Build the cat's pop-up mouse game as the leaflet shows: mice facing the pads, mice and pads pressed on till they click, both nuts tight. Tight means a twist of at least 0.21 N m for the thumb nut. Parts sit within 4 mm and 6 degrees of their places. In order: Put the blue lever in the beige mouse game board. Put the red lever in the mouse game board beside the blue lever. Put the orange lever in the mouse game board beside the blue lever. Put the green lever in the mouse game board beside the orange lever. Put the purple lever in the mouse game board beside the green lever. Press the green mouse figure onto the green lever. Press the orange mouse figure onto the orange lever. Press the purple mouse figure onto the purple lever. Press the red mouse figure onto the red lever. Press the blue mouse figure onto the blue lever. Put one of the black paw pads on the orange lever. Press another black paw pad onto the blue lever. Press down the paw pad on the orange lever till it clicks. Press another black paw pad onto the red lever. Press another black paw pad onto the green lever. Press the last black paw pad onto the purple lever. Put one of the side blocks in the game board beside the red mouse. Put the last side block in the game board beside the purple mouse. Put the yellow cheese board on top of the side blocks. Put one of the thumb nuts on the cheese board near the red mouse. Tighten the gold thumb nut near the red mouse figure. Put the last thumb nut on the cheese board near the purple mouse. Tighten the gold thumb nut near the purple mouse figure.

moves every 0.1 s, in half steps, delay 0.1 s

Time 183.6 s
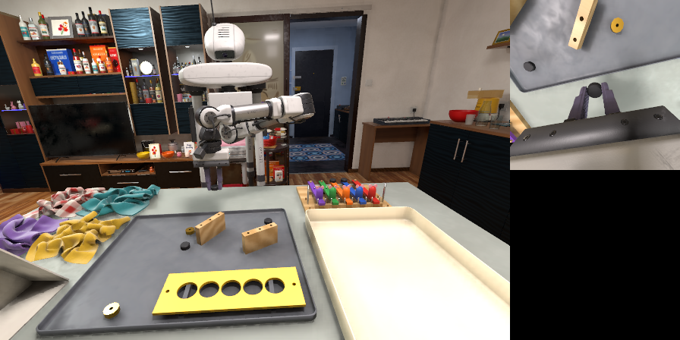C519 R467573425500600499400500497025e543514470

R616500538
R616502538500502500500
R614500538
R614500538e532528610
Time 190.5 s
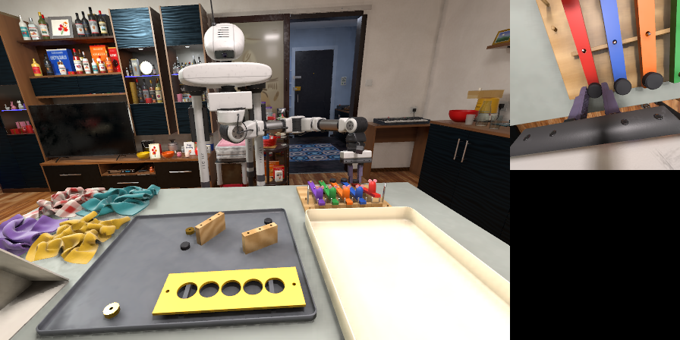C519 R601592470501599483400501501025e556543558

R498502496500500502511
hold
hold
hold
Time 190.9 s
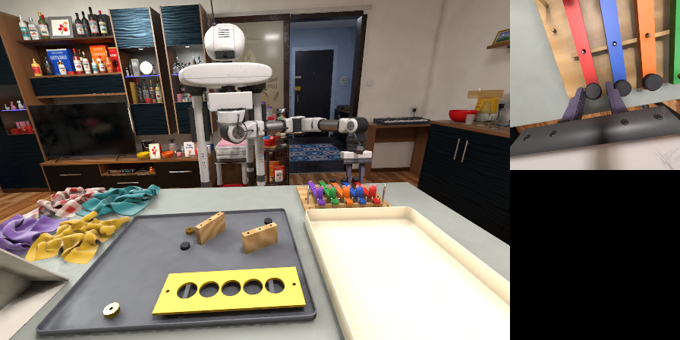C519 R601592469500599483400500501039e556543557

hold
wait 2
R502498500516500499500
R502496500530500500500e519468451
R500494498534500500500
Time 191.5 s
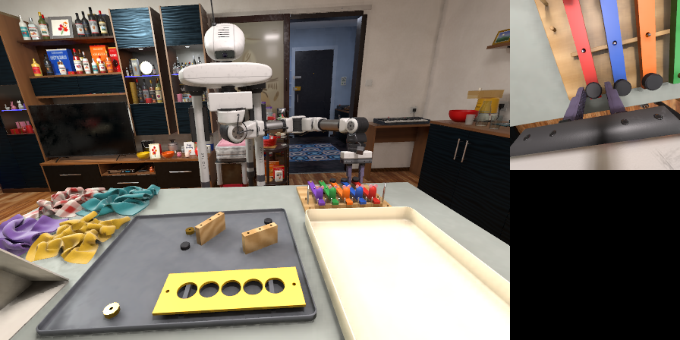C519 R601592470500599487400500501036e557541556

R500492500534498500500
R500490500534498500500
R500494498534500500500
R500494498534500500500e510462434
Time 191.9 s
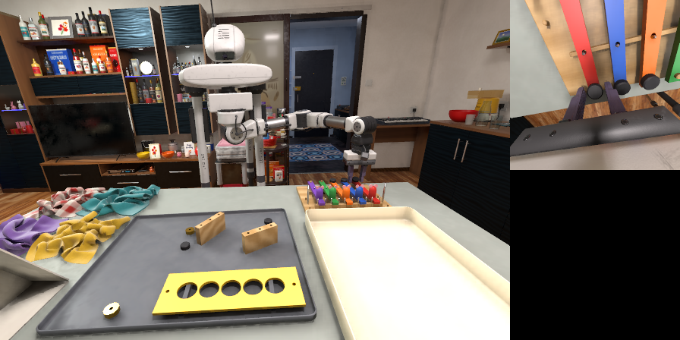C519 R601590469500599512400500500036e560534543

R500492500532500498500e506454436
R500494500520500499500
hold
hold
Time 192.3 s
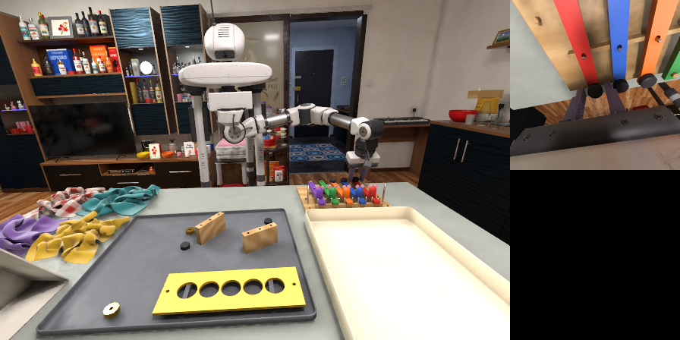C519 R601589469500594533400500500036e562527531

hold
hold
R500500500500500500465
hold
hold
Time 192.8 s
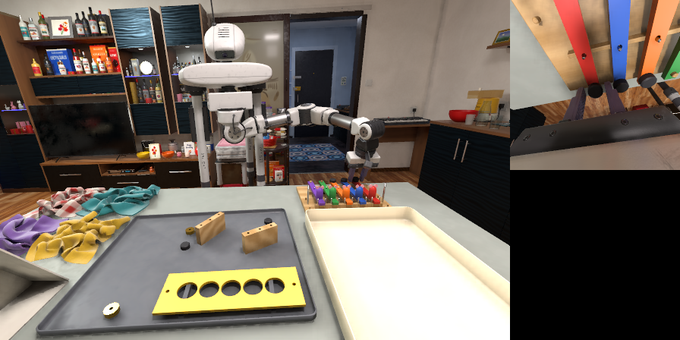C519 R601589469500594533400500500036e562527531

hold
hold
hold
R500496500
R500490500e498484496
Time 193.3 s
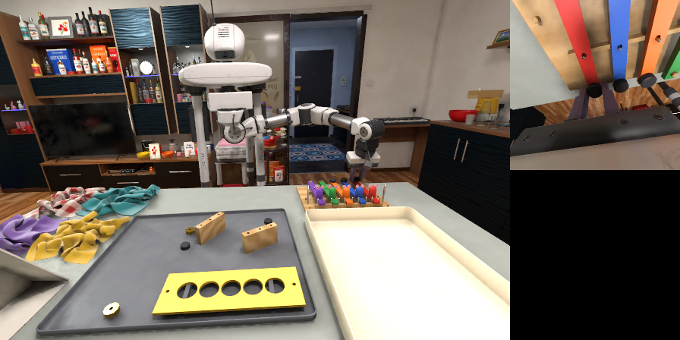C519 R601589469500594533400500500025e562527531

R500488500494500500500e493474510
R500492502482500499500e490478536
R500496504472500500500
R502496504468500500500
